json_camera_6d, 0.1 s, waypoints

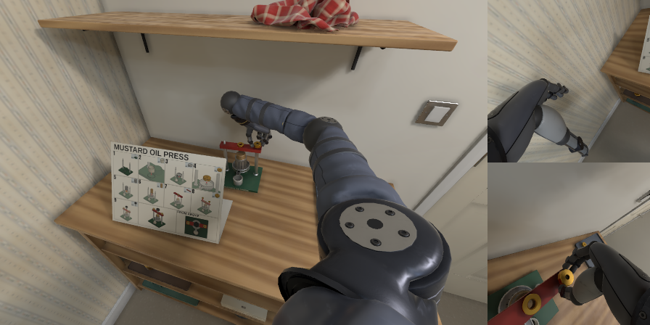R 55 -79 816, 0 75 66, 95 -21 23, 28, tips 13 24 124, 23 67 125, 5 68 125, -10 43 56, -22 42 51. L -543 133 215, 0 75 66, 73 45 -51, 96, tips 15 12 123, 21 -106 124, 4 -106 125, -13 -107 122, -28 -104 102. Base. Head -47 41. Camera 669, 0 -75 -66
{"right": {"position": [0.055, -0.079, 0.816], "rotation": [-0.313, -0.629, 0.712, 0.950, -0.208, 0.233], "gripper": 0.028, "thumb": [0.013, 0.024, 0.124], "index": [0.023, 0.067, 0.125], "middle": [0.005, 0.068, 0.125], "ring": [-0.010, 0.043, 0.056], "little": [-0.022, 0.042, 0.051]}, "left": {"position": [-0.543, 0.133, 0.215], "rotation": [0.681, -0.481, 0.552, 0.732, 0.448, -0.514], "gripper": 0.096, "thumb": [0.015, 0.012, 0.123], "index": [0.021, -0.106, 0.124], "middle": [0.004, -0.106, 0.125], "ring": [-0.013, -0.107, 0.122], "little": [-0.028, -0.104, 0.102]}, "base": [0.000, 0.000, 0.000], "head": [-0.821, 0.716]}

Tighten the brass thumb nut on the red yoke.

{"right": {"position": [0.056, -0.079, 0.816], "rotation": [-0.772, -0.415, 0.482, 0.636, -0.505, 0.584], "gripper": 0.038, "thumb": [0.014, 0.019, 0.124], "index": [0.023, 0.072, 0.125], "middle": [0.005, 0.073, 0.125], "ring": [-0.010, 0.042, 0.060], "little": [-0.022, 0.040, 0.055]}, "left": {"position": [-0.543, 0.132, 0.215], "rotation": [0.681, -0.481, 0.552, 0.732, 0.447, -0.514], "gripper": 0.096, "thumb": [0.015, 0.012, 0.123], "index": [0.021, -0.106, 0.124], "middle": [0.004, -0.106, 0.125], "ring": [-0.013, -0.107, 0.122], "little": [-0.028, -0.104, 0.102]}, "base": [0.000, 0.000, 0.000], "head": [-0.819, 0.715]}
